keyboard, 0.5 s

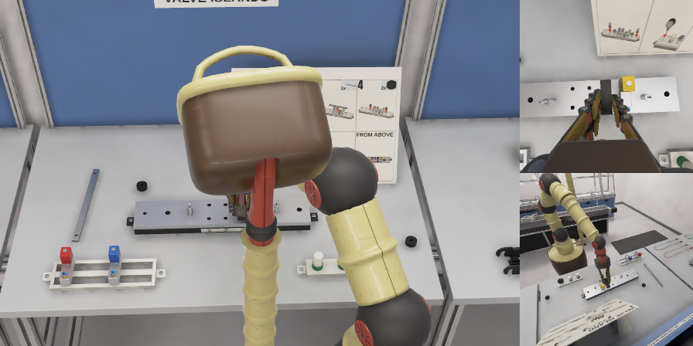R -29 1319 1183, -1 94 35, 100 0 4, 21. Base. Camera 1386, 1 72 70, 100 -1 0

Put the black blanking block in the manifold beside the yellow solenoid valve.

> f3 x7
